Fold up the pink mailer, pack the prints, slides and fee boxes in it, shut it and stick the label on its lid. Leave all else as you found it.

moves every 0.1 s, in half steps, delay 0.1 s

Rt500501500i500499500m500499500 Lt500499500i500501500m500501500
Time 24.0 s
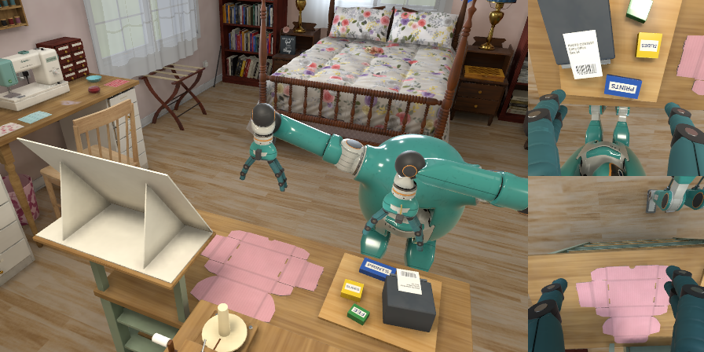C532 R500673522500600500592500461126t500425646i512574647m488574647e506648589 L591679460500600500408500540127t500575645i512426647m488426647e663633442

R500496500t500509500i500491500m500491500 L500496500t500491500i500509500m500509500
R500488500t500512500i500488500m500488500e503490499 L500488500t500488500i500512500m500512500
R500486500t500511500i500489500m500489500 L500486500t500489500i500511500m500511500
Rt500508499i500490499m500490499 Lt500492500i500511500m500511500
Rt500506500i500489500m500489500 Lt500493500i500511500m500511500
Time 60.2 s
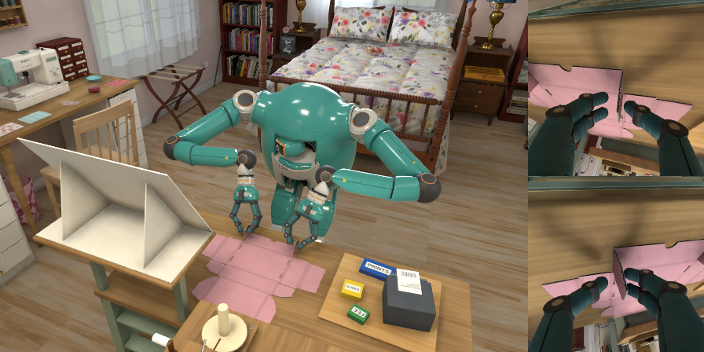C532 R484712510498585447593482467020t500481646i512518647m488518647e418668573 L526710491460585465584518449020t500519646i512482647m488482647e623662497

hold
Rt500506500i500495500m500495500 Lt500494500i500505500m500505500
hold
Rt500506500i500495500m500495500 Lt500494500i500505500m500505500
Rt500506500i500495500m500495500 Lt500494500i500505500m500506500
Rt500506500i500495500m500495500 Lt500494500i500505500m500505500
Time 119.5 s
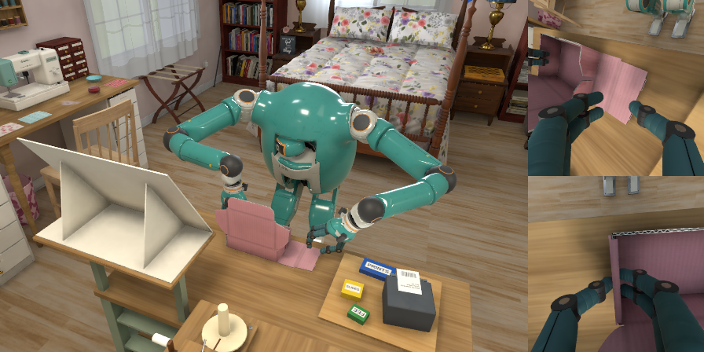C532 R475710511500600500591500458004t500490645i512510646m488511646e422655563 L542706481447581527581557488034t500526646i512475647m488476647e638659504

L502518501487514502500
L499522502490514502500
L498522504494512503500
L500520504494510503500
L501514503495508502500
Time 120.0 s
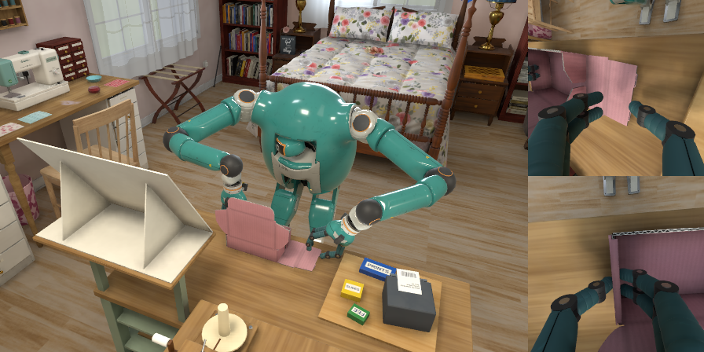C532 R475710511500600500591500458004t500490645i512510646m488511646e422655563 L543711481448582525576557470034t500526646i512475647m488475647e638661505

L500510500497506501500
hold
L500502500
hold
hold
hold
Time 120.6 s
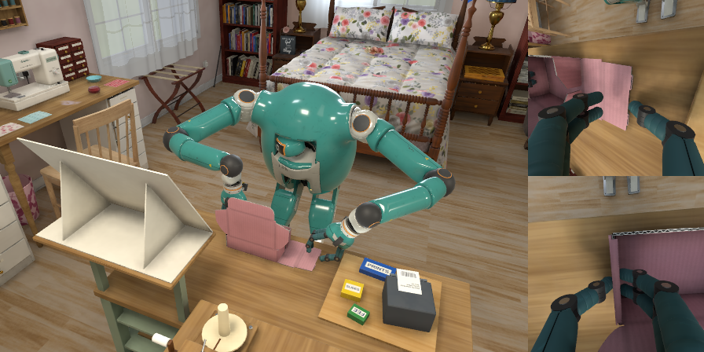C532 R475710511500600500591500458004t500490645i512510646m488511646e422655563 L543713482448582525574557465034t500526646i512475647m488475647e638662505

R497506501499500497500
R497506501497500494500 L500500500
R495506502496500491500
R492506502497500489500 L499500502
R492506502496500491500
R495506502497500494500
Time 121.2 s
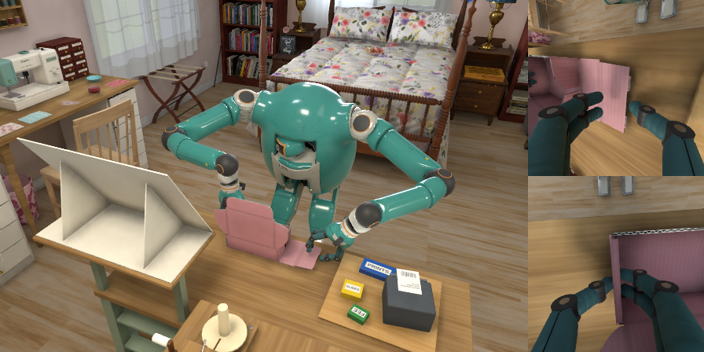C532 R475710511507600498591493458004t500490644i512511646m488511646e419656566 L543713482448582525574557466034t500526646i512475647m488475647e638662505

R496506500498500495500 L499500502
L493502505500498500500
R497506501 L485502508
L475500509
L469500511
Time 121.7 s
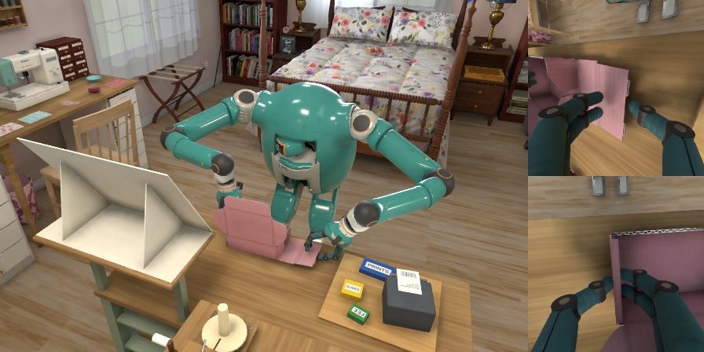C532 R474710512511599496590488459004t500490644i512511646m488511646e418656569 L541713483448582524575557466034t500526646i512475647m488475647e637663505

L474500511
L482500508t500500499
hold
hold
L498500499
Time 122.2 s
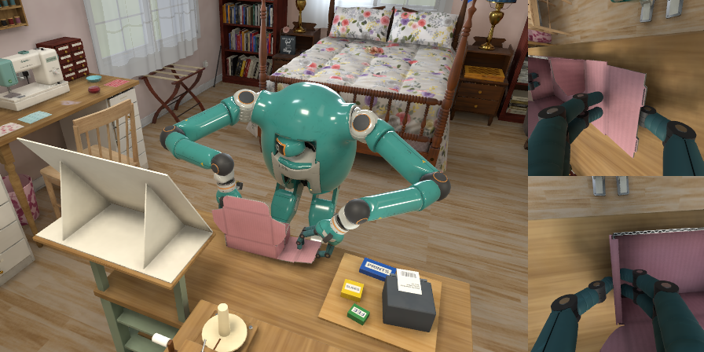C532 R474710512511599496590489459004t500490644i512511646m488511646e417656569 L536713486448582524575557466035t500526645i512475647m488475647e634665503

hold
hold
Rt500519490i500483492m500484493
R500500500
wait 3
R500504500t500512495i500489496m500490496 Lt500500501
R500504500501500503500t500502499i500498499m500498499
R503504499502500508500t500499500i500501500m500501500
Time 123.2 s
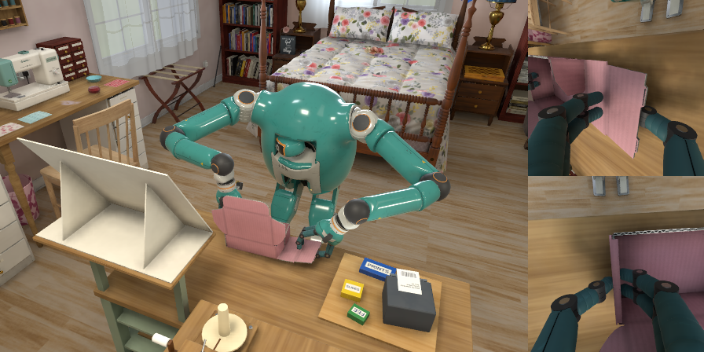C532 R474710512511599496590489459004t500490645i512511646m488511646e417656569 L535713486448582524575557466035t500526645i512475647m488475647e634665503

R505504498506500510500t500498500i500502500m500502500
R506504497506500510500t500497500i500504500m500504500
R506502497504500509500t500494500i500507500m500507500 Lt500499499
R506506497502500508500t500485500i500513500m500512500
R506512497502500505500t500484500
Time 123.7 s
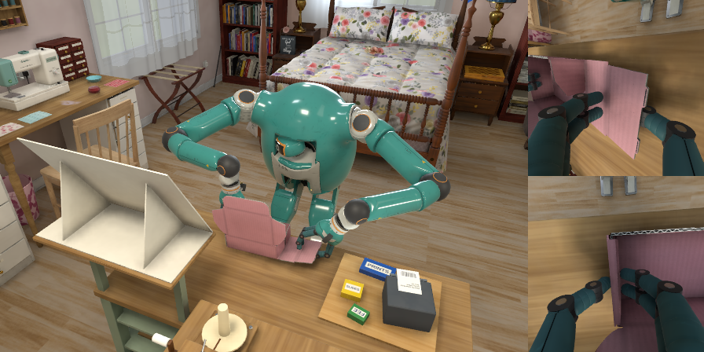C532 R475711511503600500591497458013t500485645i512515646m488515646e421656564 L535713486448582524575557466035t500527646i512475647m488475647e634665503

R506518497t500491500
R504522497t500498500
R504522497m500502500
R504520497
R504518497 L499494502
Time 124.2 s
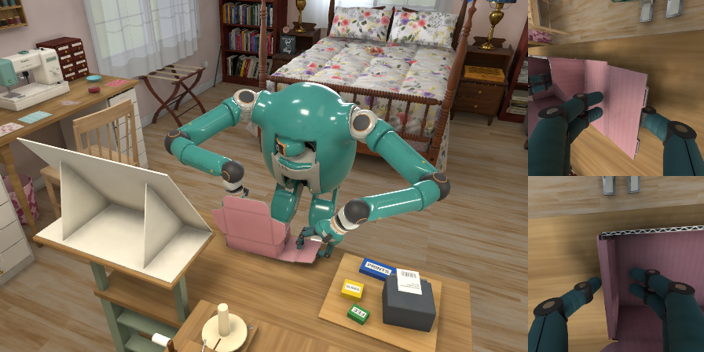C532 R476716510500600500591500458036t500472645i512526646m488525646e423658562 L535713486448582524575557466034t500526645i512475647m488475647e634665503

R503516499 L494488503
R503514499 L486474506501500503500
R500512500m500501501 L476460510
Ri500502501 L468450513502500505500
Ri500503502m500503502 L460448515502500508500t500499500
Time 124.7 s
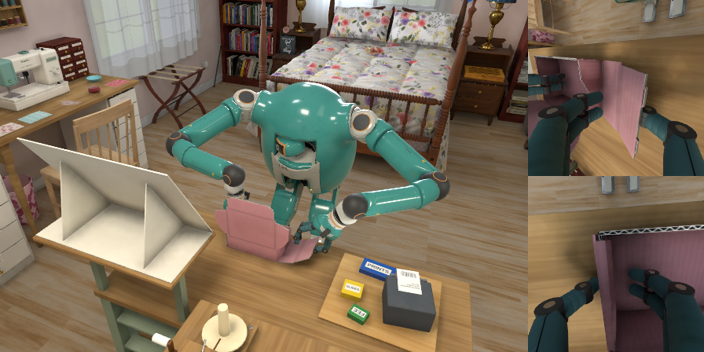C532 R477718510501600500591499458035t500472645i512524645m488524645e424660562 L533707487447581525574558466035t500527645i512475647m488475647e632663502

L456452519503500506500
Ri500504502 L450458521503500506500
Rm500504502 L448466520t500498500
Ri500504502 L447476522
Ri500505502 L447488522499500497500t500497500
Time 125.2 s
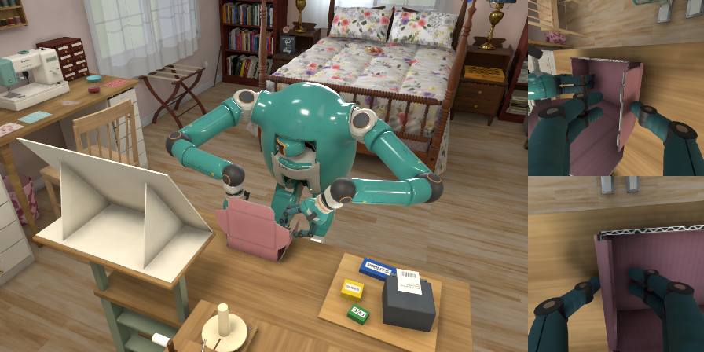C532 R477718510501600500591499458035t500472645i512524646m488525646e423659562 L519695493443578526571563468036t500528646i512475647m488475647e622663497

R500510500m500504502 L450500521496500491500
L453514520492500485500
Ri500506502m500505502 L457526518491500479500
L465538515491500479500t500496499e439492483
Ri500507502m500506502 L474540511492500482500
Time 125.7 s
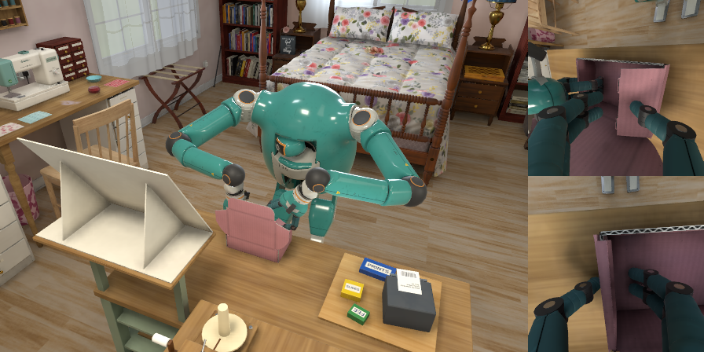C532 R477718510501600500591499458035t500472645i512524646m488524646e424659562 L508697498452585522577553464035t500527646i512475647m488475647e609662492

L489528503495500488500
Ri500507502m500506502 L504506497498500495500
L522480489500500500500t500502500
Ri500508501m500507501 L537462481503500504500
L555460473503500506500t500503501
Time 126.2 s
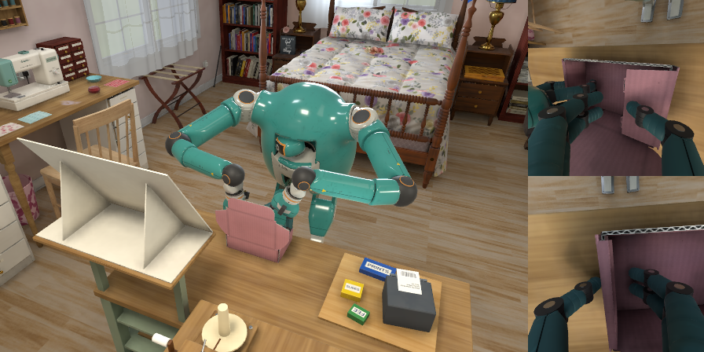C532 R477718510501600500591499458035t500472645i512525647m488525647e423659562 L508699499460590519581544462031t500523645i512475647m488475647e607659491

L573466466503500506500t500503501
L584478461503500506500t500503501
Ri500507502 L588490459502500505500
Rm500506502 L583506463
L573516466502500501500t500499500
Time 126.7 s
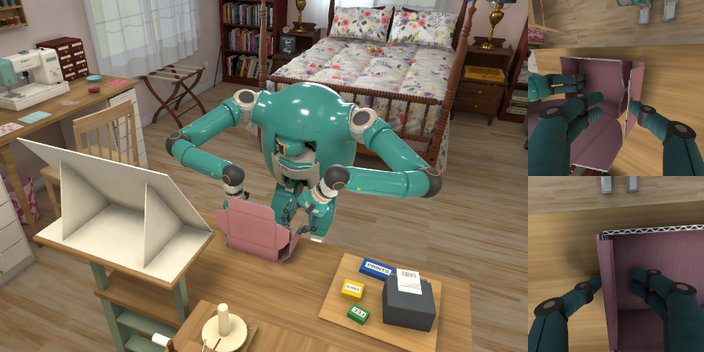C532 R477718510501600500591499458038t500472645i512527646m488527646e423660562 L527692490455587521579549464035t500527646i512475647m488475647e624655496

Rm500504502 L552520475t500499500
L531518485
Ri500503501 L513510493
Rm500502501 L504504497
Ri500502501
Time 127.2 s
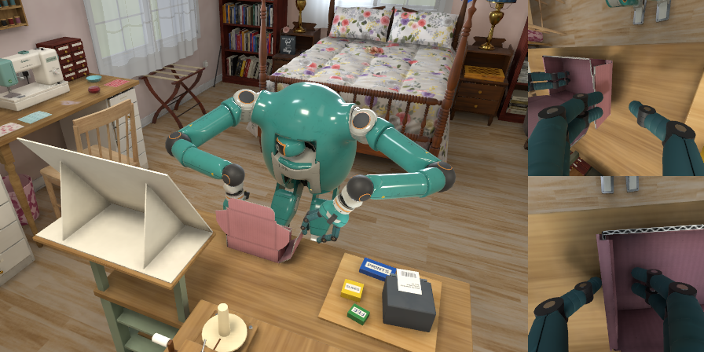C532 R477718510501600500591499458039t500472645i512528647m488528647e423660562 L539696484454586521579550464034t500526646i512475647m488475647e634655501

hold
Rm500501501 L498502499
Ri500501501 L496512500
Rm500501501 L492522502
Ri500501501m500501501 L479528509
Ri500501501m500501501 L462530516501500503500e480518491
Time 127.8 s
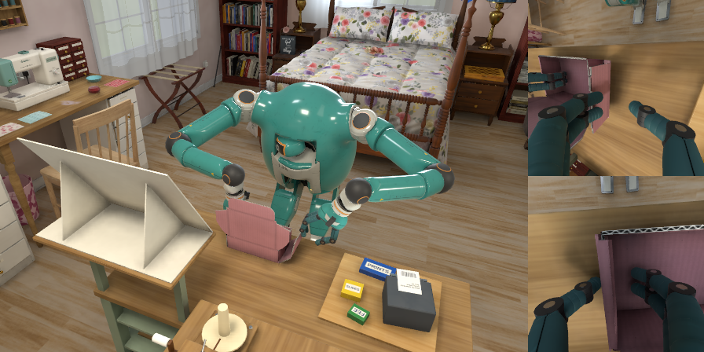C532 R477718510501600499591499458038t500472645i512527647m488527647e423660562 L538699485455587521579550464034t500526646i512475647m488475647e633656501

Ri500501501m500501501 L448526520
Ri500500501m500500501 L442516523501500503500
L441512525
L446512525500500500500
L455514521497500494500
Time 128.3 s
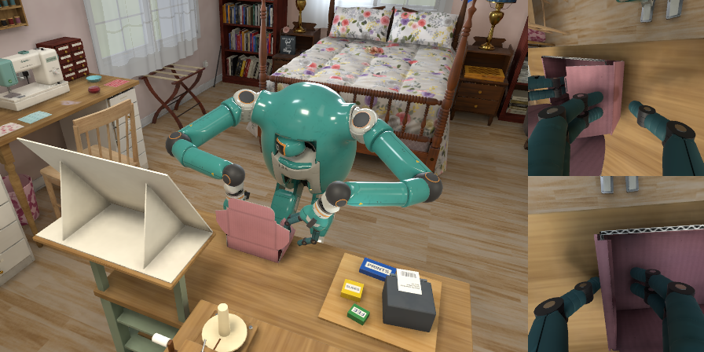C532 R477718510501600499591499459037t500472645i512527647m488527647e424660562 L522705492453586522578552464034t500526646i512475647m488475647e622663497

L462514516495500488500
L471512512492500480500
Rm500501500 L483512507487500473500
Rm500501500 L489514503485500469500
Ri500499500m500500499 L493516501486500467500
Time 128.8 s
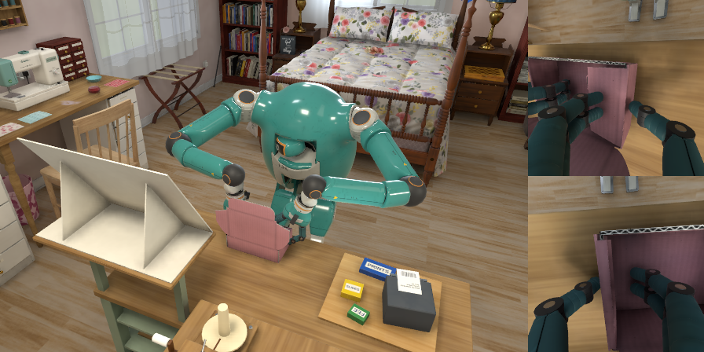C532 R477718510501600499591499458037t500472645i512527647m488527647e424660562 L516708495471595513586532460034t500526646i512475646m488475646e607661492

Rm500499500 L496518500487500466500
Rm500499500 L497520501487500466500
L497524501486500467500
L500524500487500470500
L500520500490500476500
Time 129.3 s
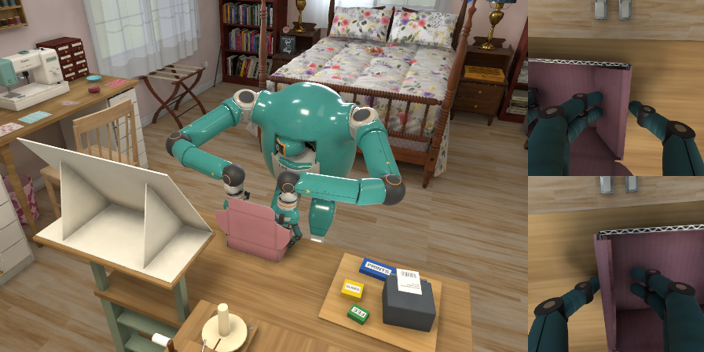C532 R477718510501600500591499458037t500472645i512527647m488526646e424660562 L516713495498600501591502458034t500526646i512475646m488475646e593659489

L500514500492500485500
L501508498
L501504498499500497500
hold
hold
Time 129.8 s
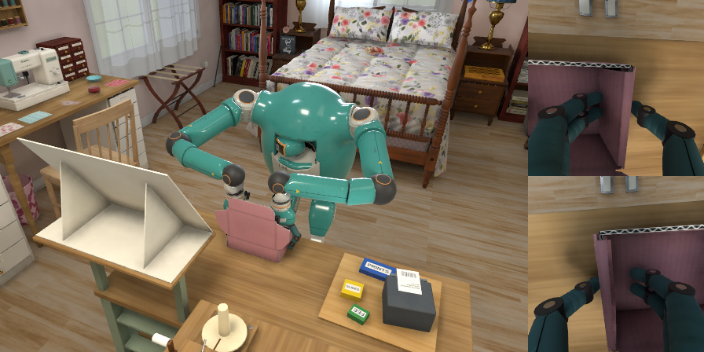C532 R477718509501600500591499458037t500472645i512526647m488526646e424660562 L516715495508600497590491458034t500526646i512475647m488475646e587659489

Lt500499500
L500502500501500503500t500494500
L501504498502500505500
L504504497504500509500t500494500
L504502497507500513500t500494500e532500499
Ri500498500 L504502497508500518500t500494500
